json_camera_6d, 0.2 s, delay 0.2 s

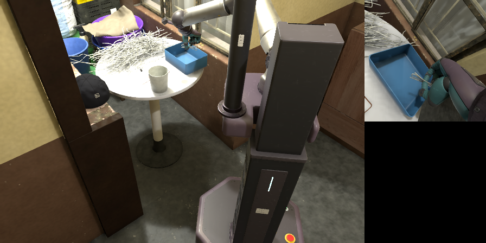R 38 -377 1552, 3 73 68, 48 -61 63, 0, tips 18 37 106, 19 50 108, 7 44 66, -10 41 59, -22 40 54. Camera 1629, -2 -73 -69
{"arm": {"position": [0.038, -0.377, 1.552], "rotation": [-0.876, -0.311, 0.369, 0.482, -0.608, 0.631], "gripper": 0.000, "thumb": [0.018, 0.037, 0.106], "index": [0.019, 0.050, 0.108], "middle": [0.007, 0.044, 0.066], "ring": [-0.010, 0.041, 0.059], "little": [-0.022, 0.040, 0.054]}}

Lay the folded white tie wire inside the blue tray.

{"arm": {"position": [0.027, -0.355, 1.629], "rotation": [-0.948, -0.201, 0.246, 0.317, -0.655, 0.686], "gripper": 0.000, "thumb": [0.018, 0.041, 0.105], "index": [0.020, 0.046, 0.105], "middle": [0.007, 0.044, 0.066], "ring": [-0.010, 0.041, 0.059], "little": [-0.021, 0.040, 0.054]}}
